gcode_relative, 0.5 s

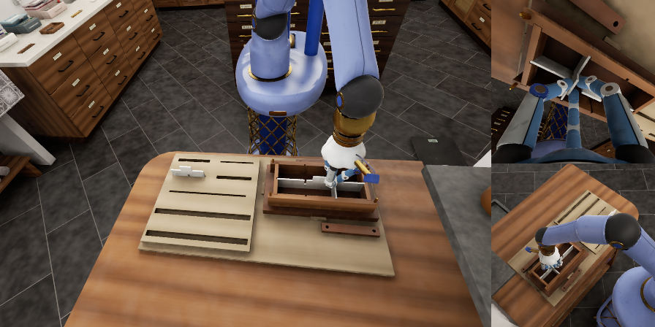R 502 196 89, -3 4 -100, -3 -100 -4, 9, tips 0 -9 147, 12 7 147, -12 8 147. Base. Camera 884 56 610, -62 -14 -77, -13 99 -8

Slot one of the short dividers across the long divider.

G91 G1 X0.0 Y0.0 Z9.7 A0.0 B0.0 C0.0 S31.4
M100 (thumb) 0.0 -16.4 0.9
M100 (index) 12.3 6.5 0.0
M100 (middle) -11.9 6.6 0.2
